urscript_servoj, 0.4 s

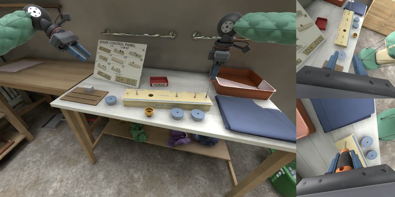R joints 121 53 -109 110 109 -90 -21, 710 -266 188, 0 0 -100, -96 26 0, 33. L joints 92 70 -69 106 131 -82 -48, 687 341 272, 0 -71 -71, -100 -1 0, 44. Torso joints 444. Base. Camera 147 8 439, 81 6 -59, 8 -100 0
servoj([2.1147, 0.9204, -1.8950, 1.9182, 1.9052, -1.5717, -0.3599]) # right
rq_move(179) # right
servoj([1.6058, 1.2200, -1.2019, 1.8468, 2.2951, -1.4275, -0.8387]) # left
rq_move(152) # left
set_torso([0.444])
set_base([0.000, 0.000, 0.0000])

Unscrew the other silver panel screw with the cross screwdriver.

servoj([2.0482, 0.9368, -1.8116, 1.9296, 1.8741, -1.6094, -1.2428]) # right
rq_move(255) # right
servoj([1.6049, 1.2205, -1.2022, 1.8473, 2.2948, -1.4267, -0.8393]) # left
